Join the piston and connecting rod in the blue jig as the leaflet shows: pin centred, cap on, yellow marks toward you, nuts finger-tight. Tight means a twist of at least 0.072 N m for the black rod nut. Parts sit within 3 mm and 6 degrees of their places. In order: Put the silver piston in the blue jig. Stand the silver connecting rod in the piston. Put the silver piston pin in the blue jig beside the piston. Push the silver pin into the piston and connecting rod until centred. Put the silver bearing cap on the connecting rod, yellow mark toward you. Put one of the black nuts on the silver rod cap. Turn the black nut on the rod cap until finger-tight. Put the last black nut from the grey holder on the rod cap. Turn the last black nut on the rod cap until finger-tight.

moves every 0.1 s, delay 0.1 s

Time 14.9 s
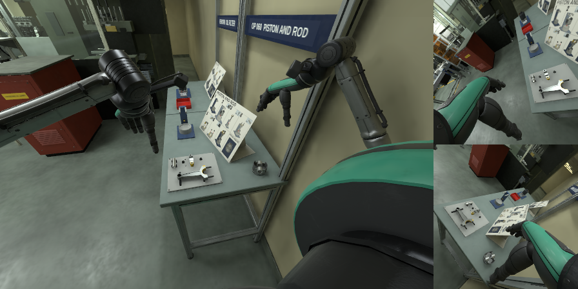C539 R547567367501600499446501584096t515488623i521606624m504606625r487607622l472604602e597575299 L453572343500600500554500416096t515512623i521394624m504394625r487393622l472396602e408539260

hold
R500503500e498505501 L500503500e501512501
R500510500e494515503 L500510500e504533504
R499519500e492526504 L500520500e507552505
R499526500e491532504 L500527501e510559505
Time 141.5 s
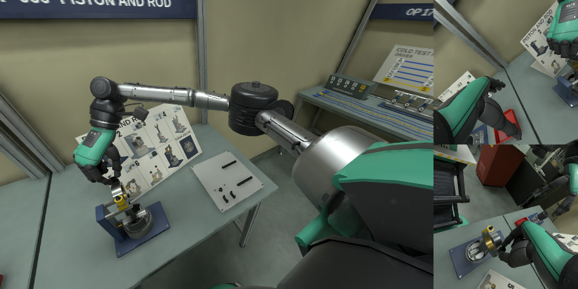C541 R433591318502600501451502413002t514535625i516559625m506544574r490540565l479539559e520543328 L391571274501600500554500416096t515512623i521394624m504394625r487393622l472396602e386540172

R501499500500556501500i503484494m500500497r500500497l501500497
R500498500500553501500i503483493m500500497r500500497l501501497e534477506
R500498499500549501500m500500497
R499499500500546501500m500500497r500500497l500500498
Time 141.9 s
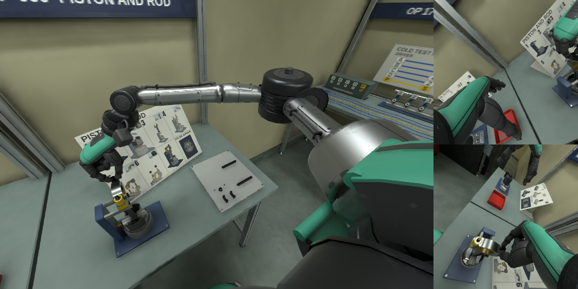C541 R433590318502600500405502470000t515536624i517558625m506544570r490540561l479540555e536537333 L391570274500600500554500416096t515512623i521394624m504394625r487393622l472396602e385540172

R500498500500545501500i502484494m500500497r500501497l500500498
R500498500500545501500e494489497
R500498500500549500500m500500497r500501498l500501498
R499498500500555500500e471491494
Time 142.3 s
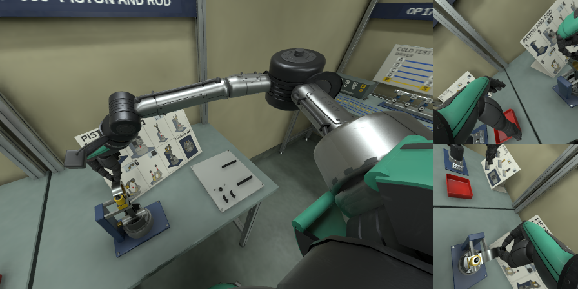C541 R433591318501600499405501531001t515536624i516558625m506544567r490541558l479540553e539529332 L391570274500600500554500416096t515512623i521394624m504394625r487393622l472396602e385541172

R499499500501559500500m500500497r499501498l500501499
R499498500501560500500
R499498500501559499500e449497483
R500498500501559499500m500501499r500502499l500501499
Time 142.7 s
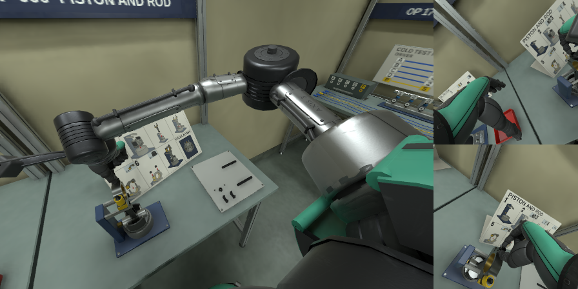C541 R433591318499600499456501590001t515536624i516558625m506544564r490542556l478541551e525527329 L391571274500600500554500416096t515512623i521394624m504394625r487393622l472396602e385541172

R501498500501550499500
R501498500500536499500
R501498500500521499500
R501498500500510499500
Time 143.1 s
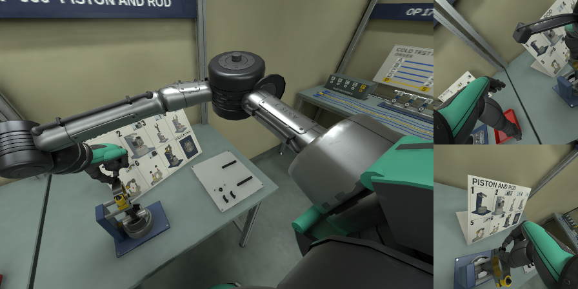C541 R433590318500600500515500599001t515536624i516558625m506545563r490543556l478542550e510529323 L391571274500600500554500416096t515512623i521394624m504394625r487393622l472396602e386541172

R501498500500504499500
hold
hold
hold
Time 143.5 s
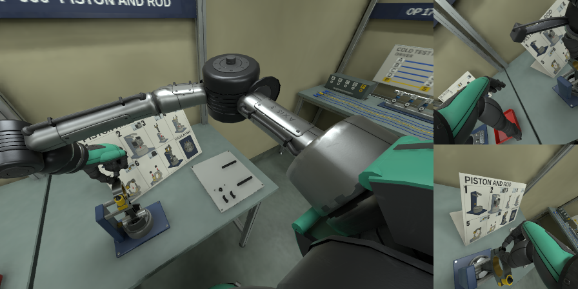C541 R433590318501600500521500598001t515536624i516558625m506545563r490543556l478542550e507530322 L391571274500600500554500416096t515512623i521394624m504394625r487393622l472396602e385541172

hold
hold
R500497500
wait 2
Rt503516495i502486495
R500497500500499500500t501507498i501493498
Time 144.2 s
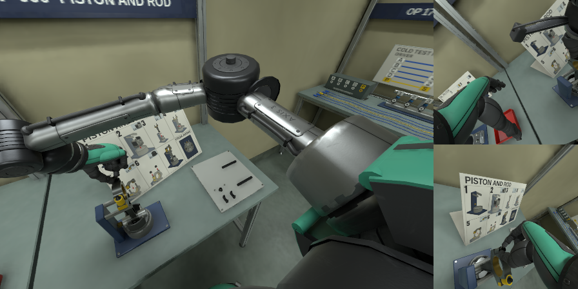C541 R433590318501600500520500598001t515536624i516558625m506545563r490543556l478542550e507530321 L391571274500600500554500416096t515512623i521394624m504394625r487393622l472396602e385541172

R500496500500494500500t500499500i500501500
R500496500500486501500e510492505
R500498500500471500500t500498500i500502500e522491511
R500500500500457500500t500498500i500503500
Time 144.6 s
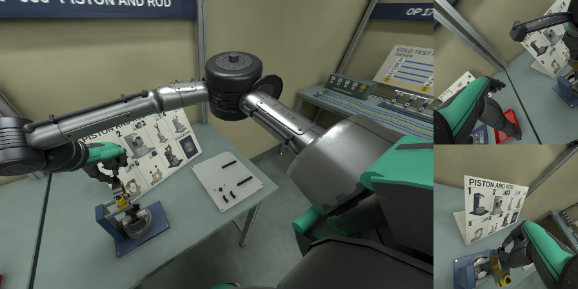C541 R433589319500600500512500599003t515534624i516559625m506545563r490543556l478542550e509529322 L391571274500600500554500416096t515512623i521394624m504394625r487393622l472396602e385541172

R501500500500449500500t500495500i499505500m500500502r500499501l500499501e542496518
R501500500499447500500m500500503r500499502
R501500499499446500500m500498506r500497503l501498505e543503514
R500501499499446500500m500500504r500498506l501499504
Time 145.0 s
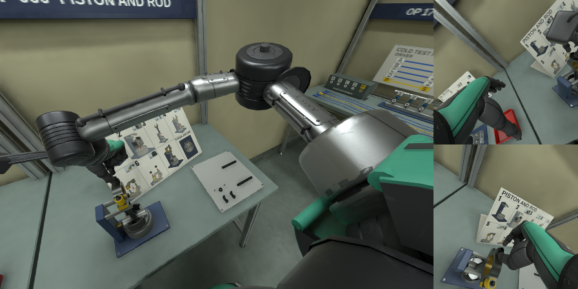C541 R432589319501600500450500587009t514530624i515563625m506545565r490543557l478541551e523527329 L391571274500600500554500416096t515512623i521394624m504394625r487393622l472396602e385541172

R500500499499447501500m500499506r500499504e535506508
R501501499499449501500m500500505l500499504
R501500500499451501500m500499504r500500502l500499504
R500500500499452500500
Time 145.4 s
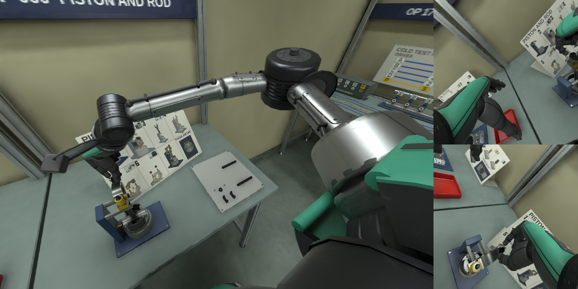C541 R433590318502600500405502531010t514529624i515564625m507544572r490541562l478540556e537529332 L391571274500600500554500416096t515512623i521394624m504394625r487393622l472396602e385541172

R499500501499453500500m500500501r500500502
R499501500499452500500r500500502l501500501
R500501499499451500500r500500502
R500501499499449500500r500500502e470520494
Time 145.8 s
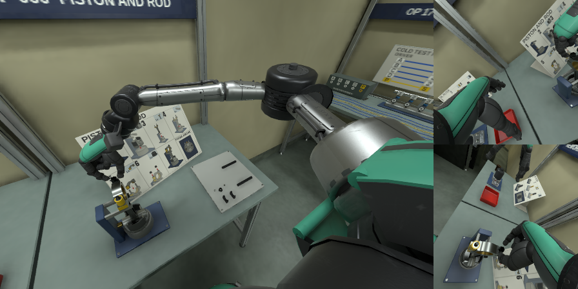C541 R433590318502600501406503467010t514529624i515564625m507543573r490541564l478539559e537537333 L391571274500600500554500416096t515512623i521394624m504394625r487393622l472396602e385541172

R500501499499447500500
R500501499499446500500
R501501499499452500500e454504484
R501501499499464499500
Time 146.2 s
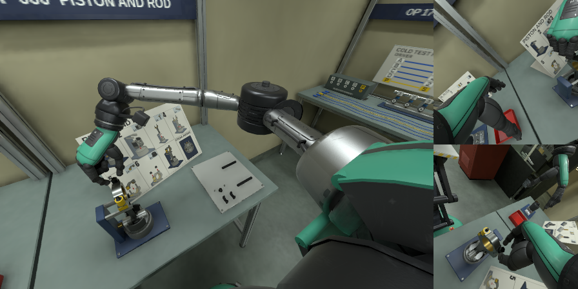C541 R433591318501600500451501413010t514529624i515564625m507544574r490540566l479539560e523544329 L391571274500600500554500416096t515512623i521394624m504394625r487393622l472396602e385541172

R500500500500478499500
R500500500501489499500
R501500500501495500500
R501500500
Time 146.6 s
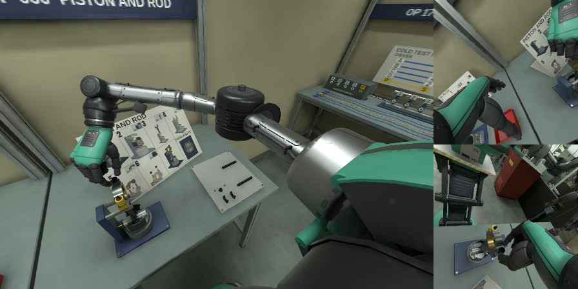C541 R433591318502600500485500401010t514529624i515564625m507544574r490540566l479539560e512544325 L391571274500600500554500416096t515512623i521394624m504394625r487393622l472396602e385541172

hold
hold
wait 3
R500501500
hold
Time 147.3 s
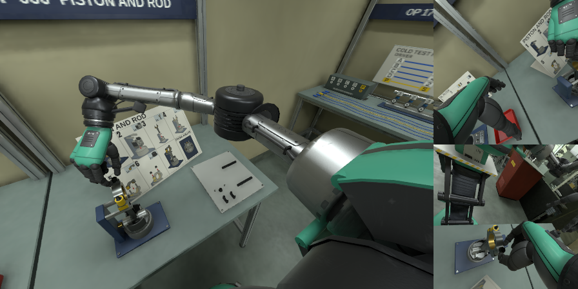C541 R433591318502600500487500401010t514529624i515564625m507544574r490540566l479539560e512543325 L391571274500600500554500416096t515512623i521394624m504394625r487393622l472396602e385541172

hold
hold
R501500500500499500500t500502500i500498500
R500500500500498500500t501505500i501495500
R500500500500499500500
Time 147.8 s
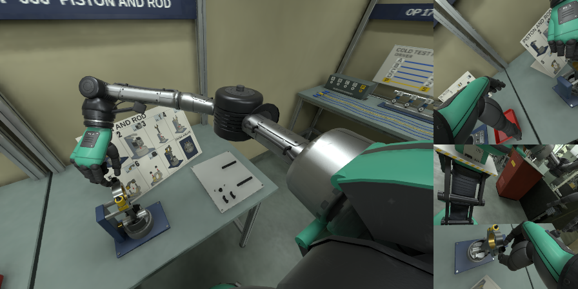C541 R433591318502600500487500401009t514530624i515564625m507544574r490540566l479539560e511544325 L391571274500600500554500416096t515512623i521394624m504394625r487393622l472396602e385541172

R500500500500503500500t500504500i500495500
R500500500500510500500t500504500i500495500
R500500500500519500500t500502499i500498499e520498510
R500500500501533500500t501509497i501492497m500500499r500500498l500501499
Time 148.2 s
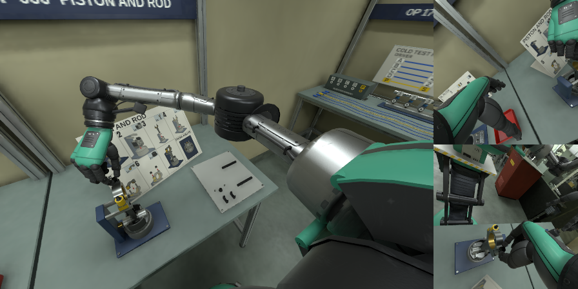C541 R433591318502600500483500401003t515533625i516559626m507544574r490540566l479539560e513544325 L391571274500600500554500416096t515512623i521394624m504394625r487393622l472396602e385541172

R501500501501545500500t502515494i502487494m500500497r500500497l500500497
R501499501500551501500t503517494i503485494l501500497e547495515
R501499500500552501500i503485494m500500497r500500497l501500497
R500499500500550501500m500500497r500500497l501501497e534480507
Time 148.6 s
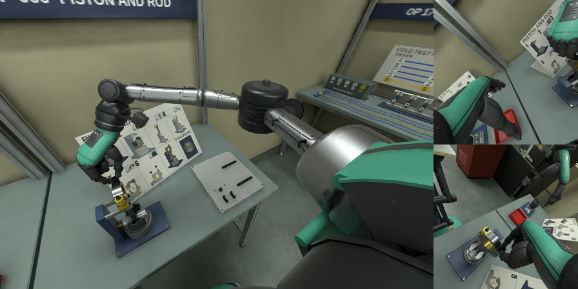C541 R433591318503600501434502425001t515535624i516558625m507544571r490540563l479539557e528542331 L391571274500600500554500416096t515512623i521394624m504394625r487393622l472396602e385541172

R500499500500549501500m500500497
R499499500500547501500m500500497r500500497l500500498
R500499499500546501500m500500497l500500498
R500499500501546501500e499489499
